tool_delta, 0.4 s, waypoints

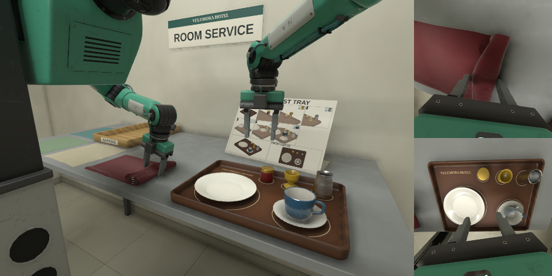R 150 143 592, 0 100 0, 93 0 -36, 60. L -197 308 740, -24 96 14, 83 28 -48, 63. Base. Camera 335, 0 25 97, 100 0 0

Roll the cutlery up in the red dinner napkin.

R500500500 L500501502499500500496 B500500500
